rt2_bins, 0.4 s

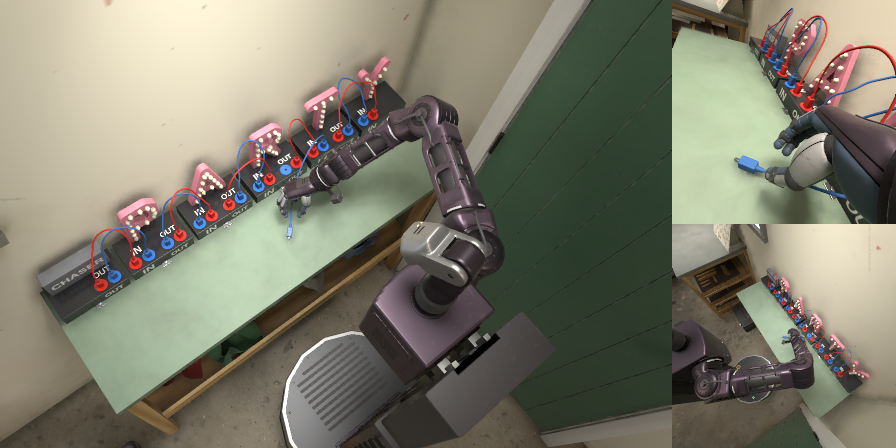R 471 -39 912, -20 28 -94, 67 74 8, 22, tips 13 22 105, 20 56 106, 5 57 105, -9 34 55, -18 33 50. Base. Camera -18 399 2285, 26 -34 -90, -62 -78 11

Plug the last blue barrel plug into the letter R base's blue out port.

0 119 138 102 103 102 126 188 128 128 128 128 128 128 128 128 128 128 128 128 128 128 128 128 128 128
